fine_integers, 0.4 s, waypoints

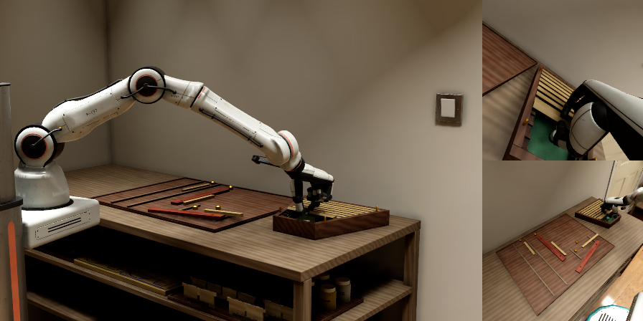R 559 -627 870, 17 -4 -99, 95 -25 17, 0, tips 25 50 156, 27 80 156, 9 64 89, -14 61 79, -31 59 72. Base. Camera -1377 -1425 1414, 87 47 -18, 47 -88 0
55902,-62746,87012,23771,18399,1669,1,2515,5048,15557,2654,7960,15607,926,6398,8903,-1425,6075,7935,-3118,5902,7245,0,0,0

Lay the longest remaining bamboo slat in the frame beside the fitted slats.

55449,-62804,86890,23897,18353,1682,0,2591,5610,15272,2691,7618,15453,928,6401,8894,-1475,6054,7924,-3044,5853,7305,4,1,0
